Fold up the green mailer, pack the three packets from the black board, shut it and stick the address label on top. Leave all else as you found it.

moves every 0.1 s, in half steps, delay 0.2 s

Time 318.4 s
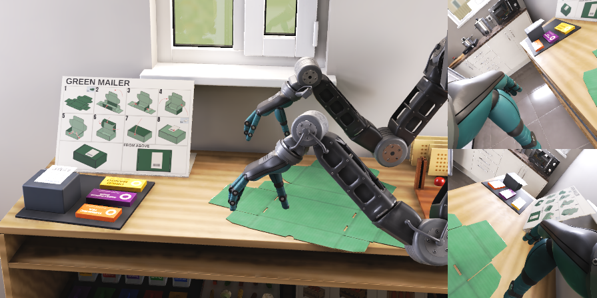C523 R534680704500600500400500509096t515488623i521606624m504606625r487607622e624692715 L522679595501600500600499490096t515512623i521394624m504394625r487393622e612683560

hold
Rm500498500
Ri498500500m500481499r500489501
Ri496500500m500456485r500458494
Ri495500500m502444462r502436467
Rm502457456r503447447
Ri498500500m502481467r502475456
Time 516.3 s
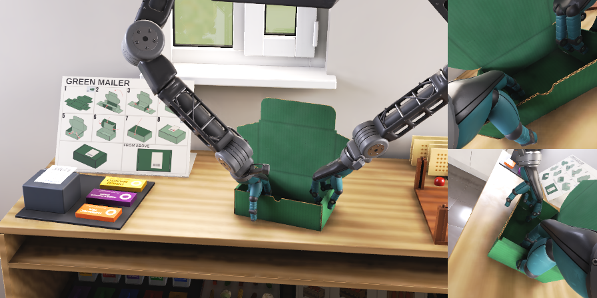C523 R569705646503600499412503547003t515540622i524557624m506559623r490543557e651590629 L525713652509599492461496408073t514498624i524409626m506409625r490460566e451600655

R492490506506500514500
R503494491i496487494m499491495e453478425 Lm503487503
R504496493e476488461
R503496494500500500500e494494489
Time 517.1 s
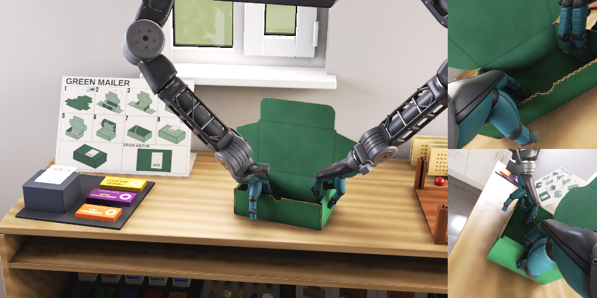C523 R569704646494600503412493547003t515540622i524557625m505559624r490543556e641585610 L525713653509599492461496408073t514498624i524409626m507410625r490460566e451599655

Re503498500
Re503498500
R503500503497500500500e509502511
R504506504493500504500e519510529
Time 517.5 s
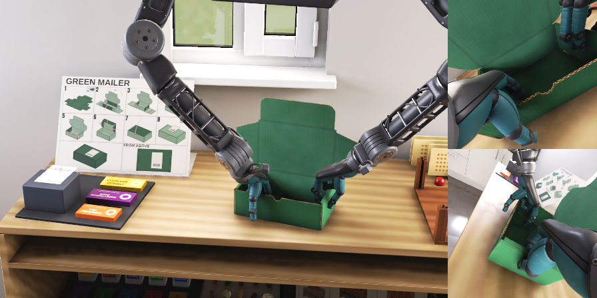C523 R569704645493600503412493547003t512540623i517557625m507559624r490543556e640585610 L525713653509599492461496408073t514498624i524409626m507409625r490460566e451599655

R503510506489498506500e529516547 Lm501488503
R506514506486498506500e531518557
R506516508482500508500e530520564
R507518510475500509500e524520567
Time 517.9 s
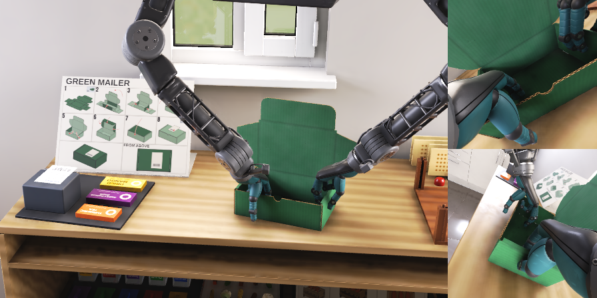C523 R568705645490599497412492546003t511539623i517556625m507557624r490543555e644587615 L525713652509599492461496408074t514498624i524409626m506409625r490460566e451599655

R510520510476500508500e513518551
R512522508483502503500e501514523
Re493514504
R510520510
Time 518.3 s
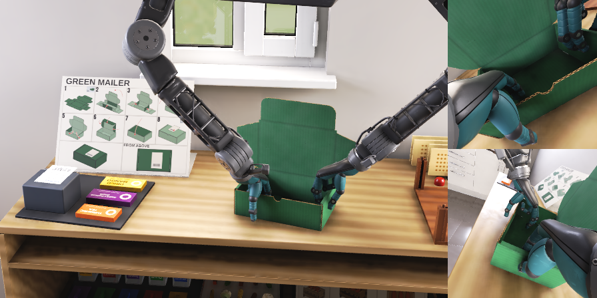C523 R568704645486598487411493546003t508537623i517554624m507556623r490543554e651588628 L525713652509599492461496408074t514498624i524409626m506409625r490460566e452599655

hold
Lm501489503
hold
R510518510t506520493i503490496m499494497r500500501 Lt501510500i500491500m501477501
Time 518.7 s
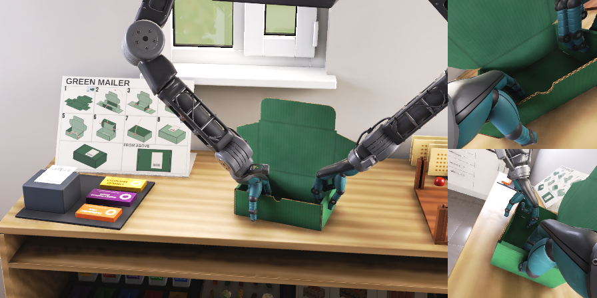C523 R568704645486598488411493546003t508537623i517555624m507556623r490543554e652589629 L525713652509599492461496408074t514498624i524409626m506409625r490460566e451600655

R510514510492506503500t499500500i500501500m500499500 Lm501476500
R509510508496506504500t500498500i499502500m500502500 Li500491500m501475500
R510506507497506506500t500496500i498504500m500504500 Lm501476499
R510502507500506506500t502489500i499511500m500510500r500498502 L500514508i500499500
R511498505504506504500t506482500i500515501m500515501r500499504 L500494506m502477499
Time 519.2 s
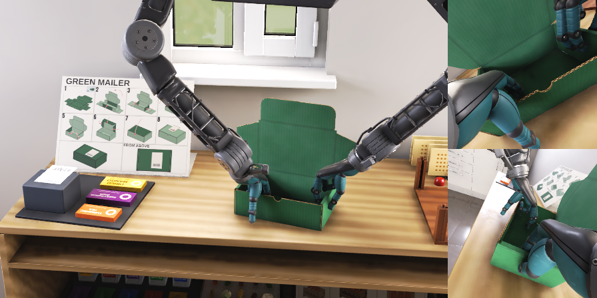C523 R568704645485598489412492547007t508535624i518556625m507557624r490544554e649588624 L525713651509599491461495408090t515507624i524400626m506405625r490460566e451600655

R508478500507510507500t506486500i502514500r500498507 L499456504m501481498
R503448494510518515500t504493501i504509501m500507501r501497510e468454426 L494408497m499505500
R505434489510528515500t502499500i504505500r500498507e458440413 L478394506500500506500m499514501
R511440488509540511500 L450414535510498515500m499515501e439448494
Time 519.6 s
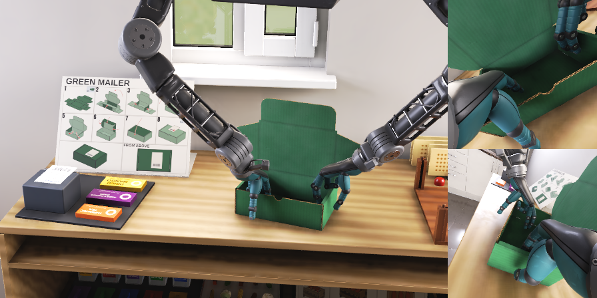C523 R569702646481598494415487551035t513520624i518569625m506572625r490542559e643585612 L525709652508599489461493408096t515508624i524399626m508382624r490460566e448597653

R514456483503542506500t501501500i503501500m500501500 L435442545513496521500m499509501e447470515
R512476484500534503500 L443472537513496518500e466486518
R512488490500526500500e465476470 L461490529510498512500
R508490491500522500500e498482490 L465496525509498511500
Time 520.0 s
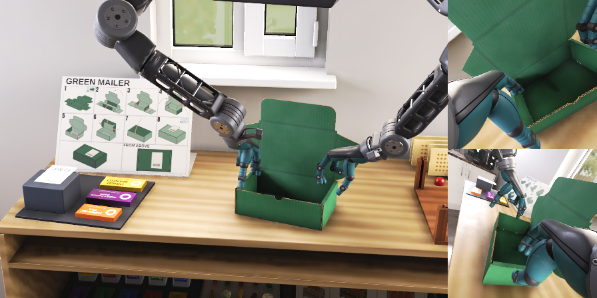C523 R571689643472596505432477570040t514519624i522574625m506574625r490540566e632571593 L515690658499600493462493408095t515507624i524399626m507397625r490460566e434586652

R505490491499522501500e521486504 L465496522509498511500e486498512
R507490490497522500500e531488511 L467496523509498511500e484504523
R511488488496522499500e534488513 L462496525509498511500e482500524
R515488487493524502500e537486516 L455496521506498511500
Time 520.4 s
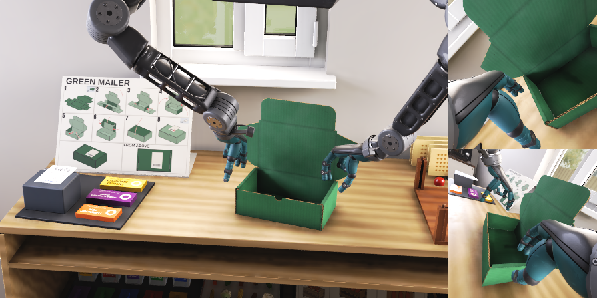C523 R573686642473596509446477581040t515520624i524574625m506574625r490540566e630567590 L506688664490599500464496407094t516508624i524399626m506399625r490460566e430585654

R519486485492526503500e537490519 L452496518506498511500
R521486487493526502500e536488518 L451496520507498510500e478494520
R522484488492528503500e533488518 L444496518507498510500e473496535
R531478485487540505500e539482523 L418498513504496507500e459480541
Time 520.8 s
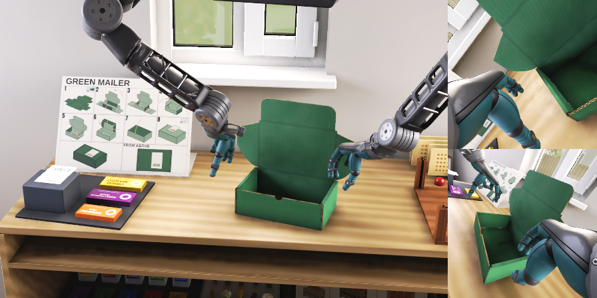C523 R576683639473596510462480590040t515520624i524574625m506574625r490540566e638564594 L497687669482598505466498406094t516508624i524399626m506399625r490460566e426583658

R542472479485550505500e547478529 L393498503501494501500e446470559
R550466479485556507500e549476533 L375498497500494500500e444464565
R555460486488558513500e549474536 L371500499501494501500e451464569
R554456490491560519500e548476540 L371500496499494501500e460464562
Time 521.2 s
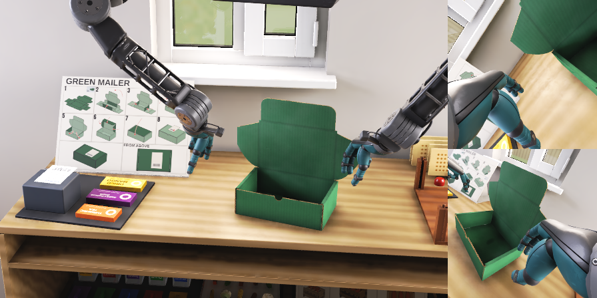C523 R582678636473596509485487598040t515520624i524574625m506574625r490540566e648560599 L483686671477597507468500405094t516508624i524399626m506399625r490460566e417579668

R551456496492558520500e545480543 L373506497499494501500e469468556
R534472499495538511500e529488530 L377524496500494500500e483486541
L384544497500494500500e496502521
L390562497499494501500e507516501
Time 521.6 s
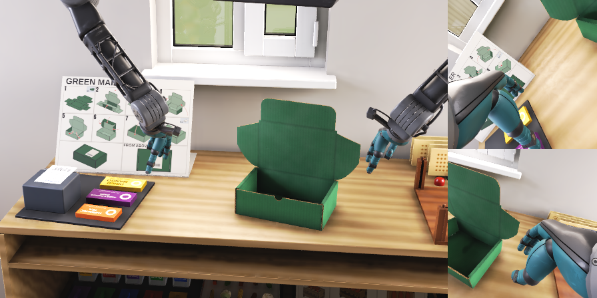C523 R593669633467594512529497596040t515520624i524574625m506574625r490540566e658554608 L454685671477597506472500404094t516508624i524399626m506399625r490460566e407571682

R499500501 L400570498499494501500e515528490
L439548497
L479516499
hold
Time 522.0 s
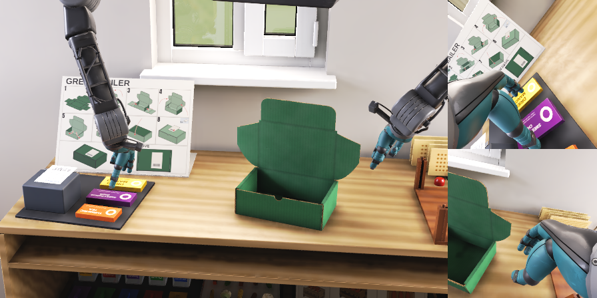C523 R596667633466593515539500592040t515520624i524574625m506574625r490540566e660554609 L426698670477597505477500403094t515508624i524399626m506399626r490460566e408574684

hold
hold
hold
R499500499 L501500499
hold
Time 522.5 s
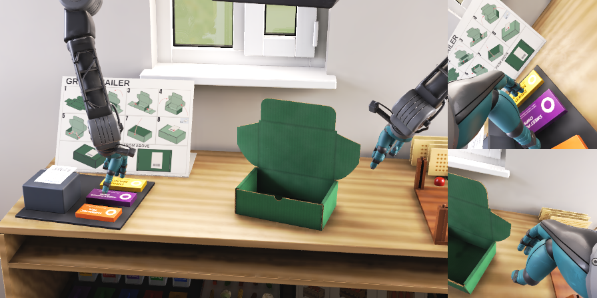C523 R596667633466593515539500592040t515520624i524574625m506574625r490540566e660554609 L424700670476597505477499403094t515508624i524399626m506399626r490460566e409575683

R499500499
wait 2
L496530504500504500500t500489500i500510500m500510500
L492560506500508500500t500487500i500511500m500511500
L494560506i500510499m500511500
L497544503500502500500t499489500i500509500m500512500
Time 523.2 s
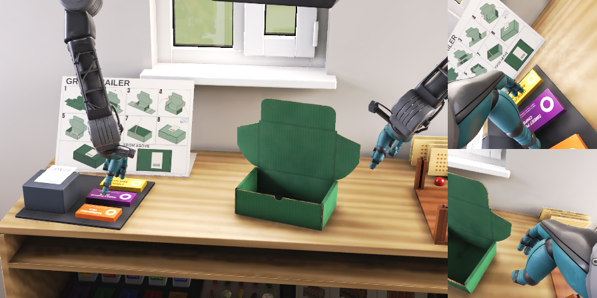C523 R595667633466593515539500592040t515520624i524574625m506574625r490540566e659554609 L423702670476597505476499403090t516506625i524401626m506400626r490460566e410577682

L499524501t499487500i500510500m500512500
L501508501t500487500i500512500m500512500
L500508500t500489500m500512500
R500500500 Lt500503500i500511500m500500499
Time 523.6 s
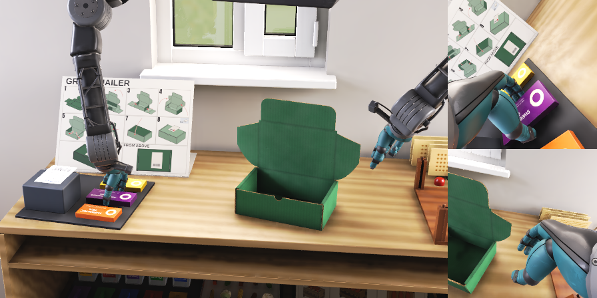C523 R596667633466593515539500592040t515520624i524574625m506574625r490540566e659554609 L423712671477597507473501404060t515490625i523413626m506417626r490460566e415584680

Li500512500
hold
hold
Li500511500
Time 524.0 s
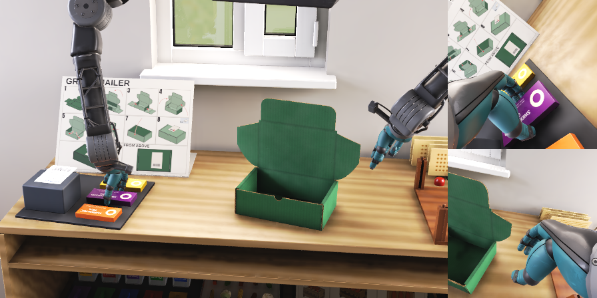C523 R595667633466593515539500592040t515520624i524574625m506574625r490540566e659554609 L423712672478597508474501404058t515490625i523416626m506418625r490460566e416584680

hold
Li500507500
Lt501485499i500506499m500507499r500500499
Lt502469494i499514498m500514497r500500497
Lt504458489i499522497m500519495
Lt503462490i499524497m500520495r500500497
L500498494t503462489i499526496m500525493r500500497
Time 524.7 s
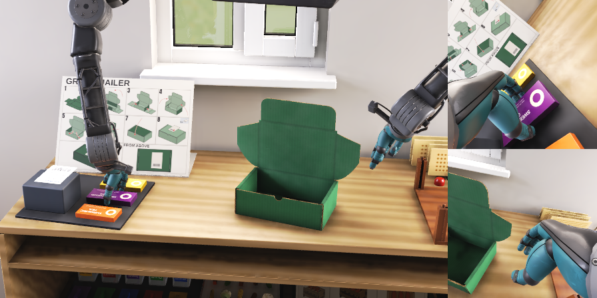C523 R595667633466593515539500592040t515520624i524574625m506574625r490540566e659554609 L423712672478597508474502404055t515487624i523415625m506419625r490460565e416584680

L501452493t503462488m499526493
L510402496499500501500i498523496m499524493r500500497
L534384502t503459487r500500497
L571396501500502500500
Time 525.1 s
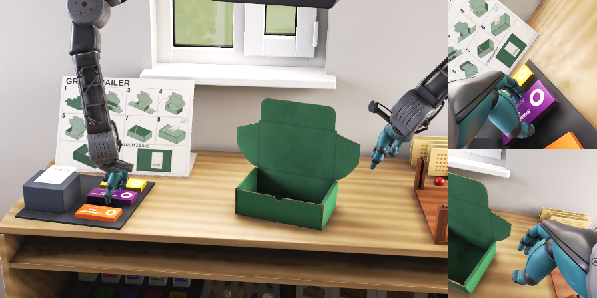C523 R596667633466593515539500592040t515520624i524574625m506574625r490540566e659554609 L424708671477597506474500404051t515486625i524420625m507420625r490460561e413581681

L599422503500504500500i498521496r500499497
L613446506500506500500
L625474505501506499500
L630496502501506499500r500499499e528544468
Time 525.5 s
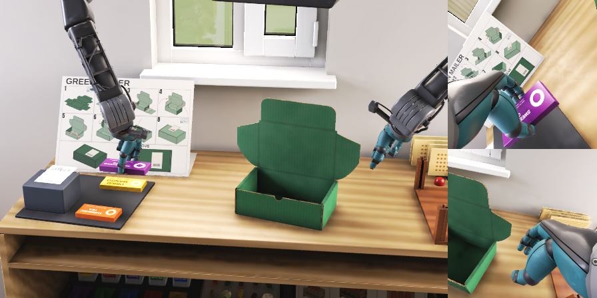C523 R595667633466593515539500592040t515520624i524574625m506574625r490540566e659554609 L437686671477597506472499404051t515486625i524420625m506421625r490460558e405568687

L632506504
L630506505500504500500
L629506504500506500500
L629506501501506499500
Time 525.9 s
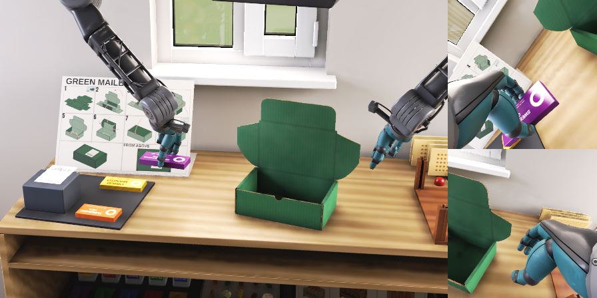C523 R596667633466593515539500592040t515520624i524574625m506574625r490540566e659554609 L465684672477597507469500405051t515486625i524420625m506421625r490458556e410576680

L628506490501504499500
L625506479500504500500e577556457
L625506470500504500500r500499500
L624506466499504499500
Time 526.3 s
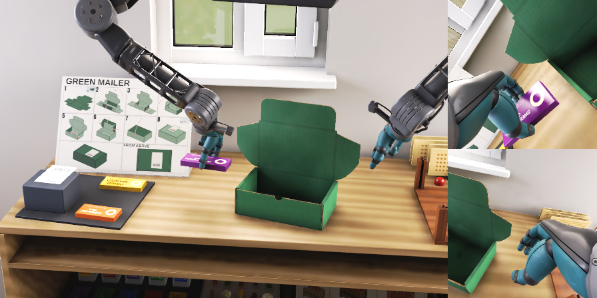C523 R595667633466593515539500592040t515520624i524574625m506574625r490540566e659554609 L493685672477597509465500406051t515486625i524420625m506421625r490458556e423588670

L622506459499504499500
L624508460
L624508460500502500500
L615504463
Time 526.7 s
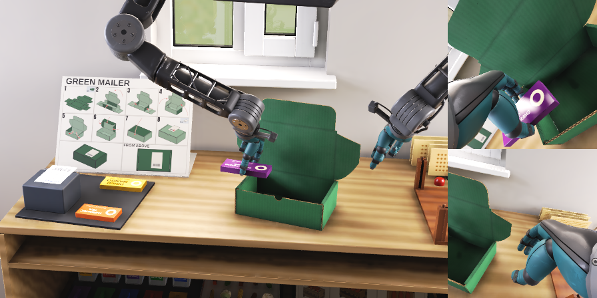C523 R595667633466593515539500592040t515520624i524574625m506574625r490540566e659554609 L520687664477597509462500407051t515486625i524420625m506421625r490457556e443598660

L570502478499502499500
L522500494
hold
hold
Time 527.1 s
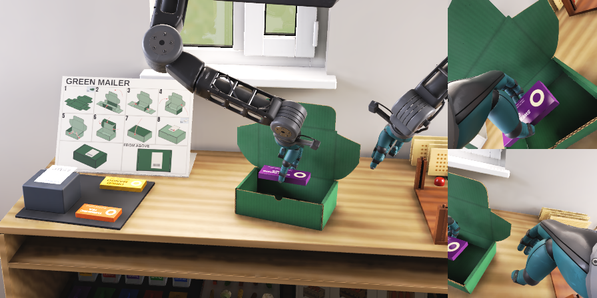C523 R596667633466593515539500592040t515520624i524574625m506574625r490540566e659554609 L543688657477597510461500408051t515486625i524420625m506421625r490457556e464603653

L509544511
L515590522500498500500
L512606520e566532535
L504598504e565530545
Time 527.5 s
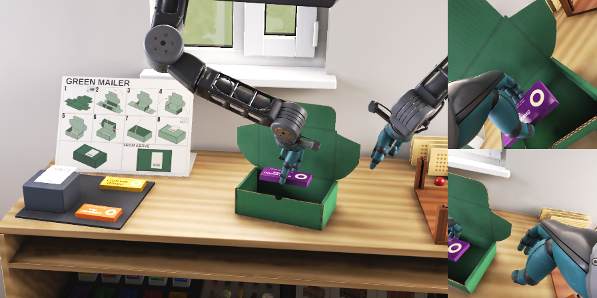C523 R595667633466593515539500592040t515520624i524574625m506574625r490540566e659554609 L543692658478597509461500408051t515486625i524420625m506421625r490457556e466604655

L499572501e552522538
L500540503e533510523
L499516499
hold
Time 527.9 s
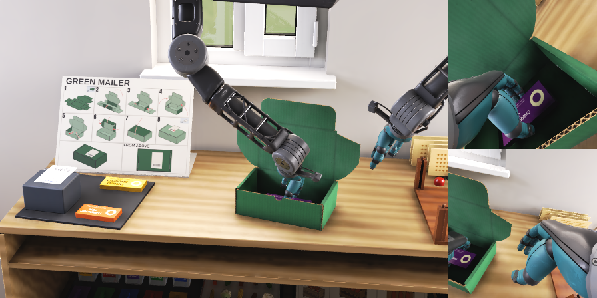C523 R596667633466593515539500592040t515520624i524574625m506574625r490540566e659554609 L545712660477597510462500408051t515486625i524420625m506421625r490457556e480610663

L499506499
hold
hold
L500500500500500500500
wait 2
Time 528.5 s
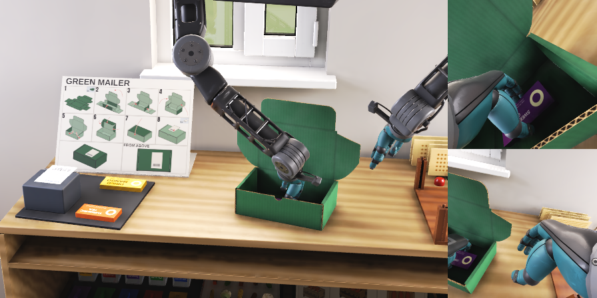C523 R595667633466593515539500592040t515520624i524574625m506574625r490540566e659554609 L545713660478597510462501408051t515486625i523420625m506421625r490457556e482610664

hold
L500500500500500500500
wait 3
Lt503460489i499519497m499521494
L500502500t501480497i500509499m500510498
L499504499499500501500t500501500i500499500m501500500
L499506499497502503500t500502500i500498500m500498500e500504508
Lt500503500i500495500m500496500e499504510
Lt501511499i501488500m500489500r500501503
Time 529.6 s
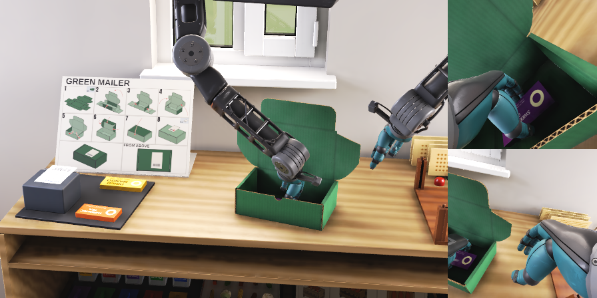C523 R595667633466593515539500592040t515520624i524574625m506574625r490540566e659554609 L545713660478597510462501407053t515488625i523420625m506421625r490457556e482610664

Lt501523498i501474499m500477500r500502506
Lt501520499i501473498m500483500r500503507
Lt500510500i502477496r500501506
Lt500499501i500496499r500501504
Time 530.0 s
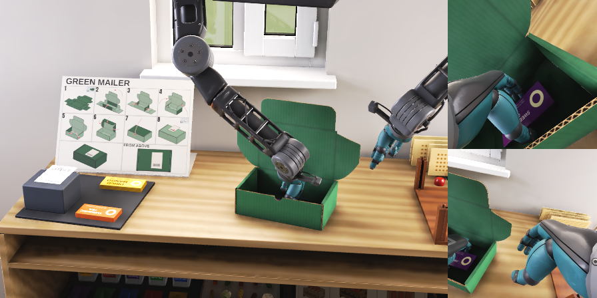C523 R595667633466593515539500592040t515520624i524574625m506574625r490540566e659554609 L545713660478597510461500408065t515495624i522417625m506413625r490458558e482610665

Li500505502r500500503
Lt500486503i499510503m500507500r500500501
Lt500472503i499517504m500514500r500500497
Lt501469503i499516504m500514500r500500497
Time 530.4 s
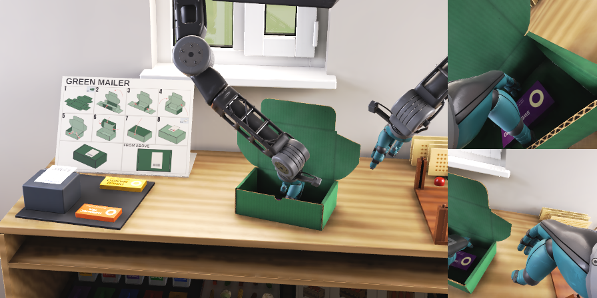C523 R595667633466593515539500592040t515520624i524574625m506574625r490540566e659554609 L545714660477597509461500408096t515509624i524392624m506399625r490460565e482611665

Lt501483501i500510502m500505500r500500497
L497492503t502498500i501504500m500496500r500500497
L497476503t502506499i501499499m500492500
L496442496t501522497i501486497m500488500r500500504
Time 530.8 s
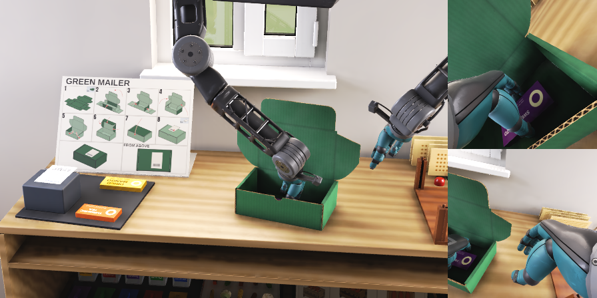C523 R595667633466593515539500592040t515520624i524574625m506574625r490540566e659554609 L545713660477597509461500408065t513489627i523405627m506412625r490460563e481610665

L493406487i501487497
L464400494500498500500
L428418509
L397448524501496499500
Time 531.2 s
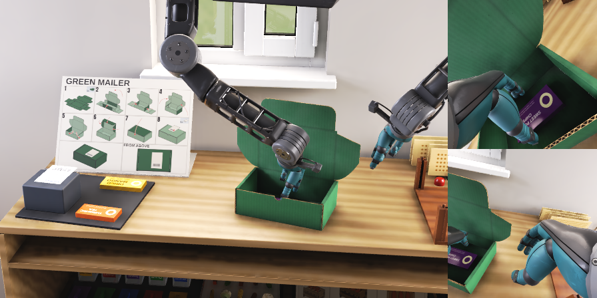C523 R596667633466593515539500592040t515520624i524574625m506574625r490540566e659554609 L544701659477597509461500408087t515503625i524402627m506401625r490460564e472609662

L381472533e388474534
L375486538501496501500e394470545
L375492541501494501500
L378492538500494500500
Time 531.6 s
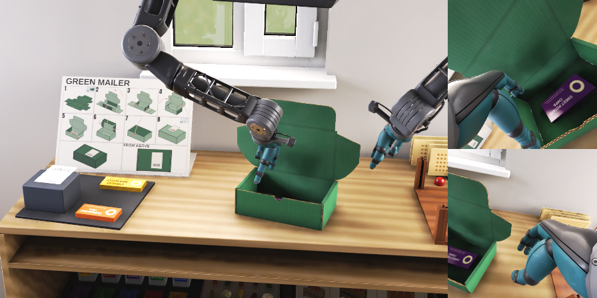C523 R596667633466593515539500592040t515520624i524574625m506574625r490540566e659554609 L525688663478597508463500407093t515508624i524402627m506399625r490460566e447604666

L375492538500496500500
L375494538501494501500
L376496537501492501500
L376496537500492500500e438444557
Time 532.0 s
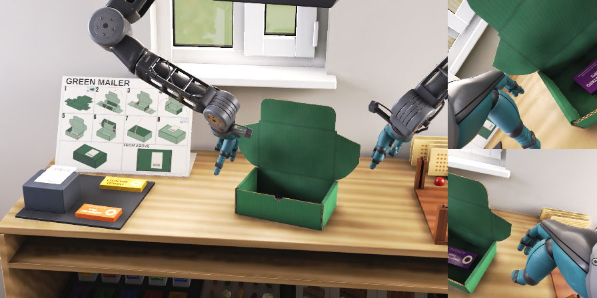C523 R596667633466593515539500592040t515520624i524574625m506574625r490540566e659554609 L501686671478597507467500406093t515508624i524402627m506399625r490460566e426594676

L375498538500494500500e445442561
L375500538501494501500e453442555
L376500534501492501500e460442550
L379514534500492500500
